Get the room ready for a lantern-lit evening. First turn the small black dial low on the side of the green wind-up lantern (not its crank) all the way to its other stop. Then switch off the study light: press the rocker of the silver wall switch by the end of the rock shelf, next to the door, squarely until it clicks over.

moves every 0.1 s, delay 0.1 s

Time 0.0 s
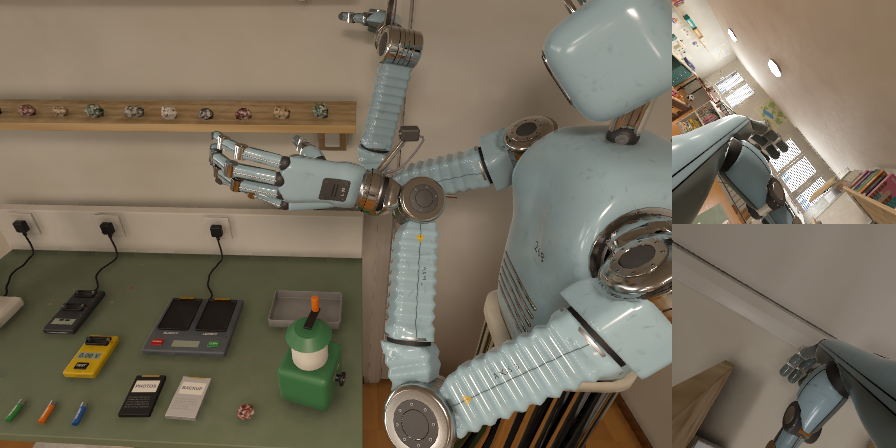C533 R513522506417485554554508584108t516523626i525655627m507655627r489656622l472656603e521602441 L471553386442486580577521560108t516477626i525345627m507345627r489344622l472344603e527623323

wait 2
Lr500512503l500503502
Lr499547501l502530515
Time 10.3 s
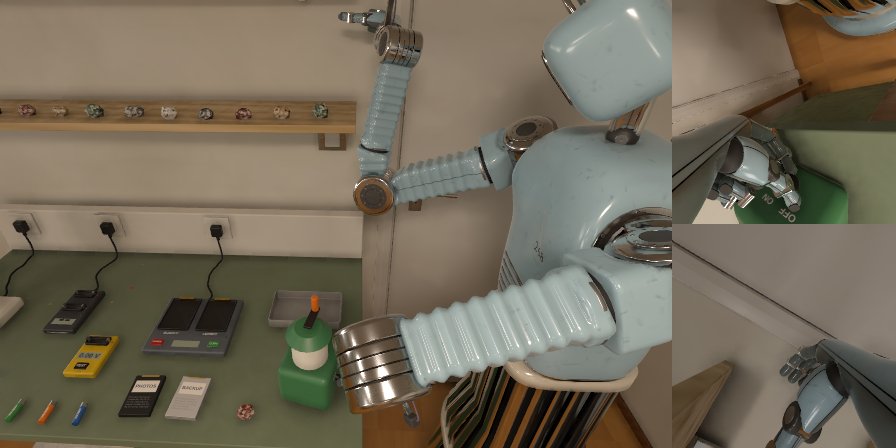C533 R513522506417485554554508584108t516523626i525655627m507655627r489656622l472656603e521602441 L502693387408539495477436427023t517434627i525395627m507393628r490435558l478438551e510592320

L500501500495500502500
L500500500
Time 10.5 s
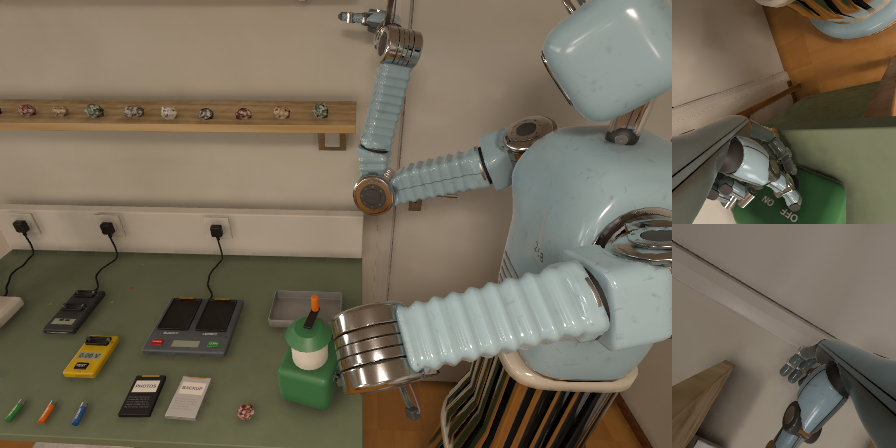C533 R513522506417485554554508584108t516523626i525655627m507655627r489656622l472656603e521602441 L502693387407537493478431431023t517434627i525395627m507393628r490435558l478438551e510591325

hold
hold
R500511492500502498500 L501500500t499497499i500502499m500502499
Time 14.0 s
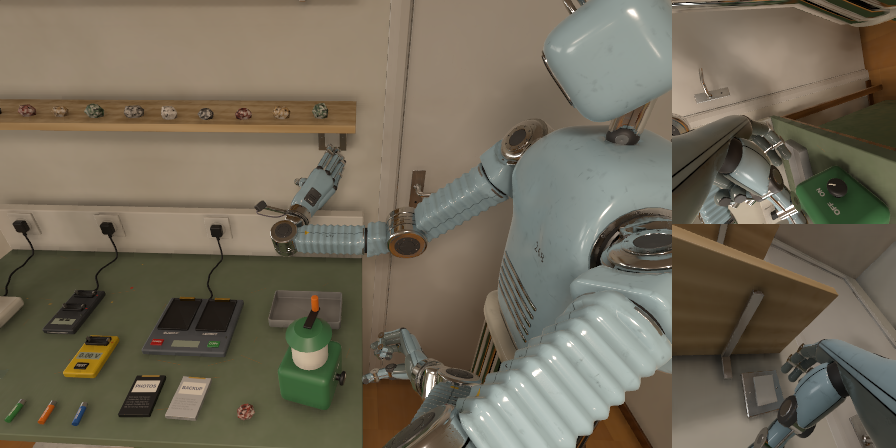C533 R483616499482521596568432527108t538536629i526665623m507663627r488659622l472656603e539628437 L517672381414548514471476407081t516460627i525363628m507362627r491437571l480439562e520590289

Rt496579441m498537470r494531477l486517479
Rt479548461i501513483m499518479r495517483l489514480
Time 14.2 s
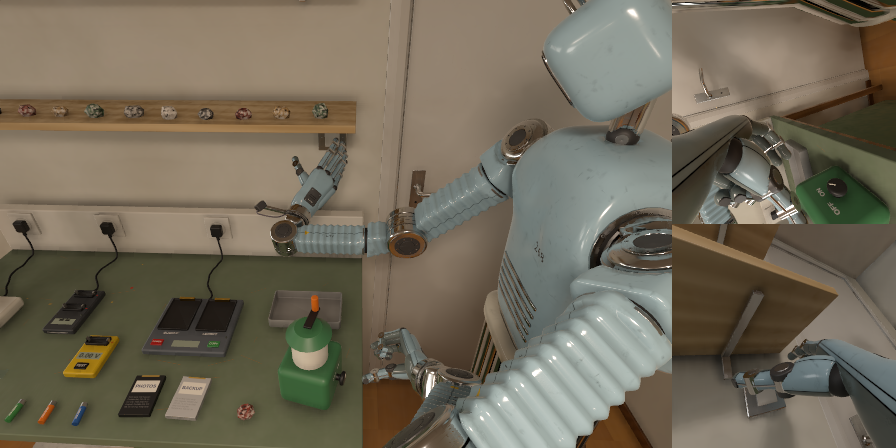C533 R483616499482521596568432527089t583590602i528692604m506699613r485684611l467661599e539628437 L517672381414548514471476407081t516460627i525363628m507362627r491437571l480439562e520590289

Rt483519485m500504493r498509488l494506491
R500500500t491504499i501497506m500493509r499504495l498500499
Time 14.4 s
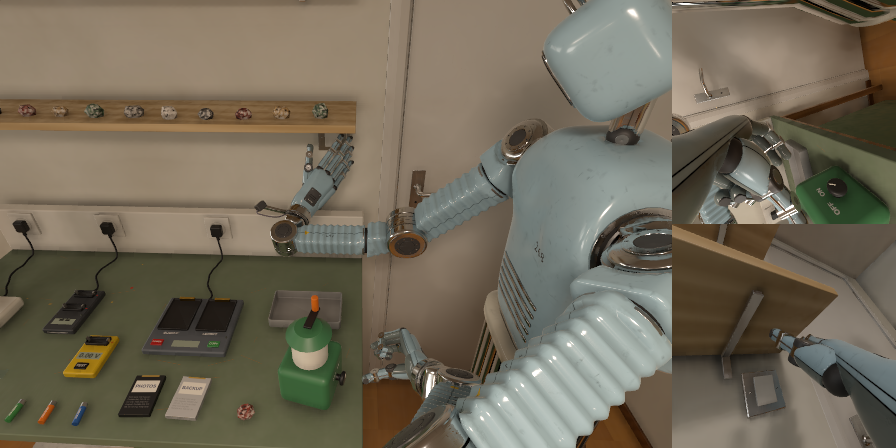C533 R483616499482521596568432527060t569633566i529703589m505715595r482699597l458672584e539628437 L517672381414548514471476407081t516460627i525363628m507362627r491437571l480439562e520590289

Rt493496510i502487519m500434543r501473526l500493508
Rt487490517i503472532m501370523r506400537l508446532
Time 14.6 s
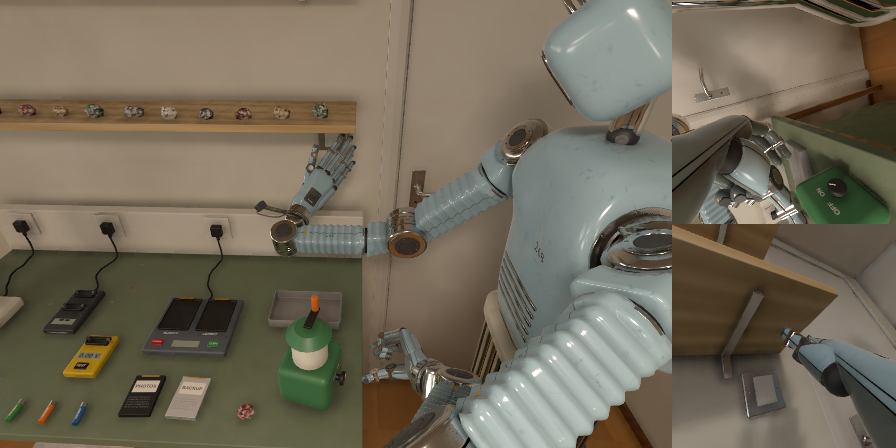C533 R483616499482521596568432527055t563637564i529704589m505714597r481703592l457672583e539628437 L517672381414548514471476407081t516460627i525363628m507362627r491437571l480439562e520590289

Rt479485518i502472528m501365465r509363489l519399511
Rt480486514i502482516m499420434r508396443l520400465
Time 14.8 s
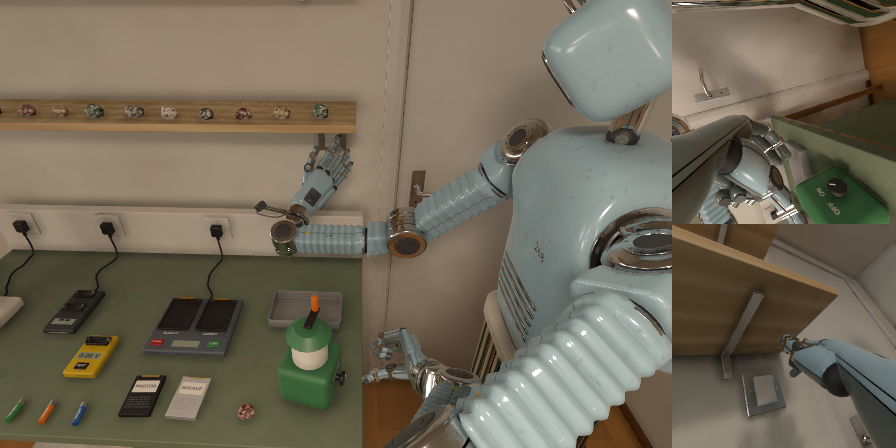C533 R483616499482521596568432527017t557633573i531690607m507643637r483663626l459656600e539628437 L517672381414548514471476407081t516460627i525363628m507362627r491437571l480439562e520590289

Rt487494504i500489508r503458436l521447443
Rt493496502i500493505l507488465
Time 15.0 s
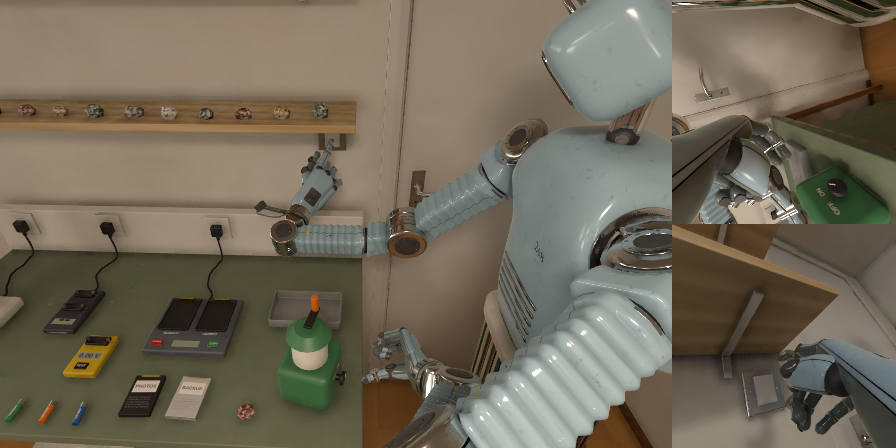C533 R483616499482521596568432527000t542623584i532673622m505565586r490564593l474569596e539628437 L517672381414548514471476407081t516460627i525363628m507362627r491437571l480439562e520590289

Rt497499499m500499495l500499490
R500500502t498499500l500500497
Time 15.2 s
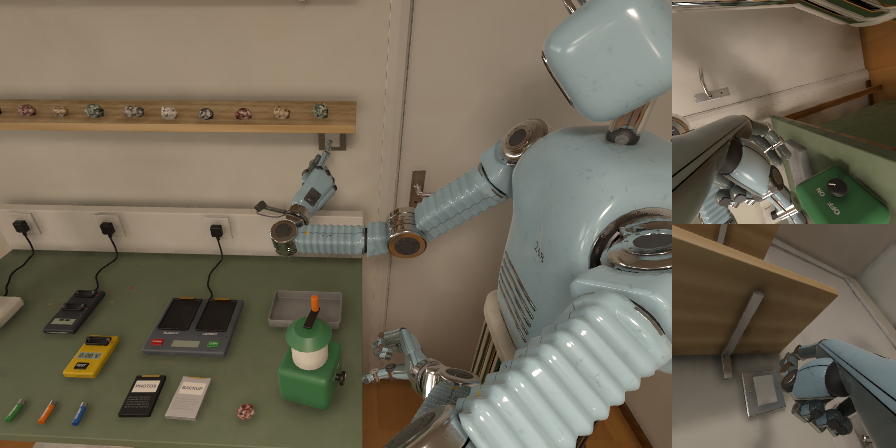C533 R483616499482521596568432527000t536621585i532669626m506563572r491559564l479557562e539628437 L517672381414548514471476407081t516460627i525363628m507362627r491437571l480439562e520590289

R501500510t499499501m500500498
R502499520l501500497e499498503
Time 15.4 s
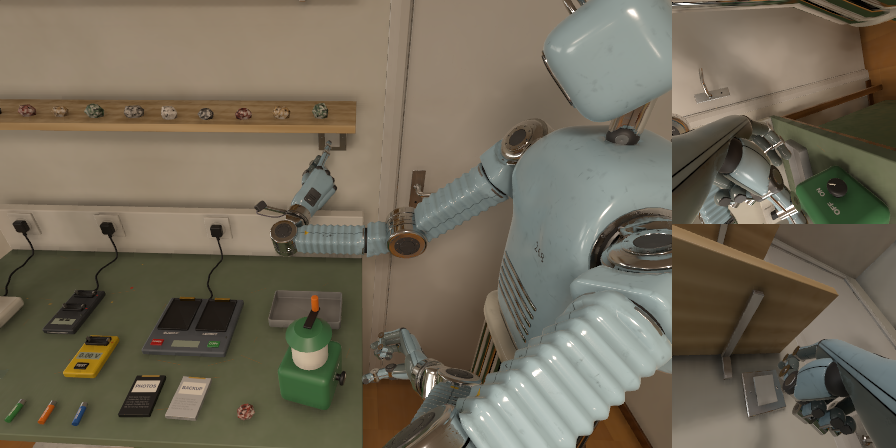C533 R483616499482521596568432527000t535620585i532667627m506562570r491558563l479557560e539628437 L517672381414548514471476407081t516460627i525363628m507362627r491437571l480439562e520590289

R502499524l501500498
R501499522l501500498
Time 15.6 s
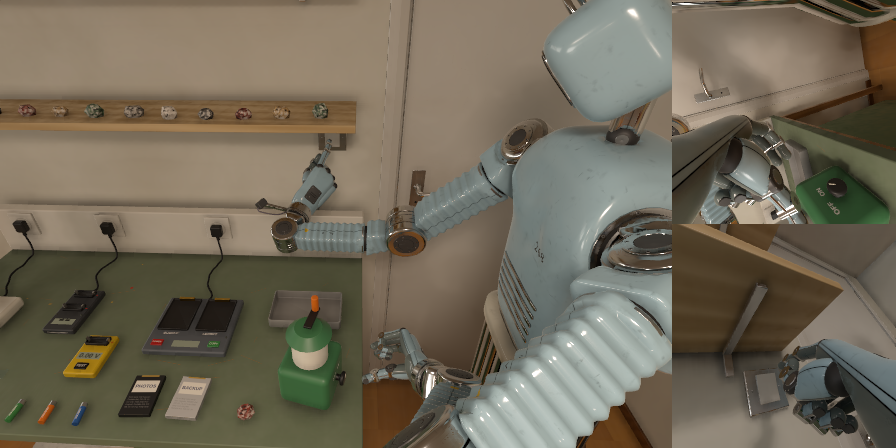C533 R484615503482521596568432527000t534619585i532667627m506563569r490558562l479557559e538627438 L517672381414548514471476407081t516460627i525363628m507362627r491437571l480439562e520590289

R501499519
R501500515
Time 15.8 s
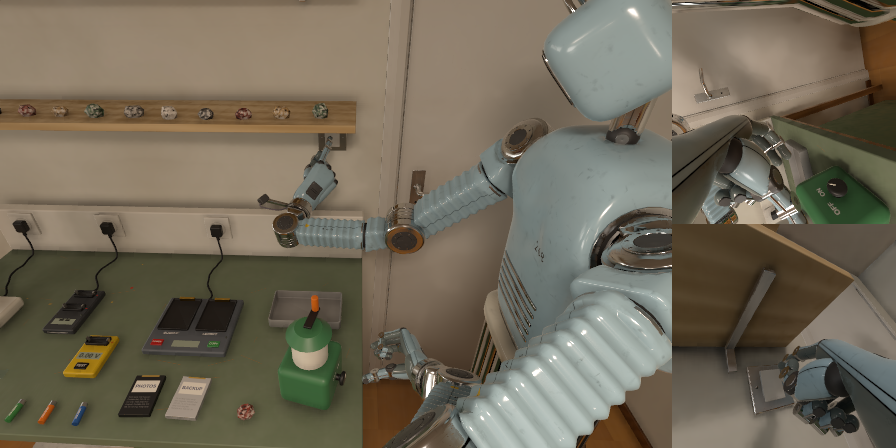C533 R484615508482521596568432527000t534619586i532667627m506563569r491558562l479557558e538626440 L517672381414548514471476407081t516460627i525363628m507362627r491437571l480439562e520590289

R501499512
R500500509
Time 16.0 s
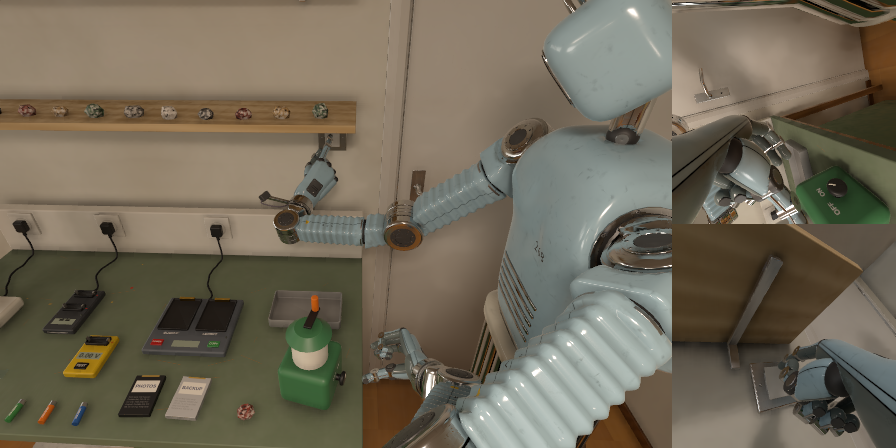C533 R484615512482520596568432527000t534619586i532667627m506563569r491558562l479557557e538625441 L517672381414548514471476407081t516460627i525363628m507362627r491437571l480439562e520590289

R500500505
hold
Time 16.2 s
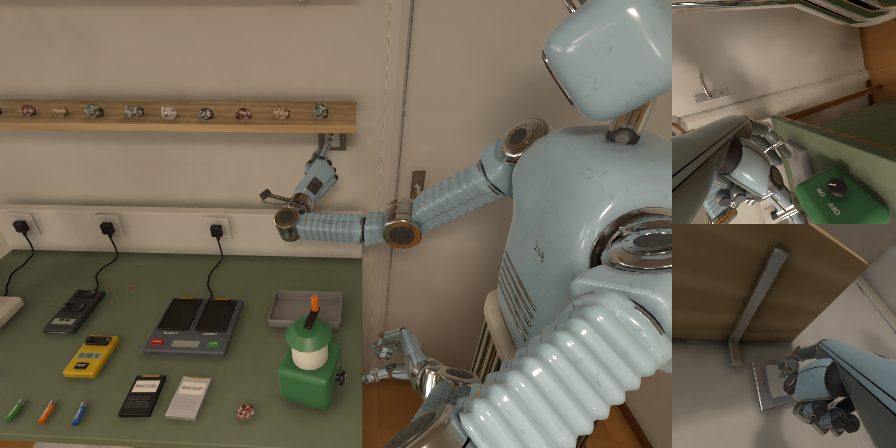C533 R484615514482521596568432527000t534619586i532667627m506563569r491558562l479557557e537625442 L517672381414548514471476407081t516460627i525363628m507362627r491437571l480439562e520590289

hold
hold
R500500501500499500500
